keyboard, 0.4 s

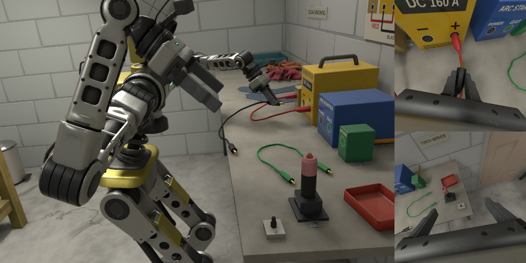R 17 148 544, 70 71 -7, -10 0 -100, 110. L 275 385 1211, 53 81 -27, -45 -1 -89, 20. Base. Camera 480, -4 37 93, 100 10 0

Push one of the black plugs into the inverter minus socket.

L> d54 f19 w48 q17 x20
